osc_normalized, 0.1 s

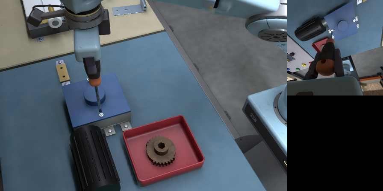R 633 -117 246, 1 0 -100, -21 -98 0, 33. Camera 695 354 698, -22 -58 -78, -94 35 0

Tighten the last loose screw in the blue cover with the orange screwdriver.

[0.024, 0.003, 0.028, -0.012, 0.005, 0.294, 0.37]
